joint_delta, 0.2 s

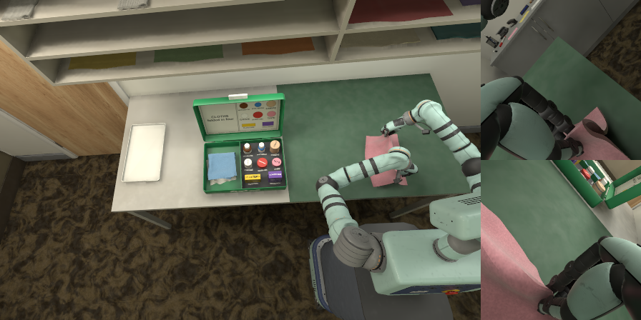R joints 73 34 -39 62 121 -96 -30, 611 -97 85, 0 2 -100, -1 100 2, 1, tips 14 24 105, 18 38 104, 3 38 105. L joints 65 16 -48 102 90 -93 19, 403 -118 86, 0 -2 -100, -1 100 -2, 0, tips 12 -23 104, 17 -37 103, 4 -35 104. Torso joints 184. Base. Camera 37 540 1209, 40 5 -92, -3 -100 -7

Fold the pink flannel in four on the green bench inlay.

R507525503535525480533499t503531487i496481490m501491495 L529502501514522486537499t503472489i497516491m501507496 B500500500
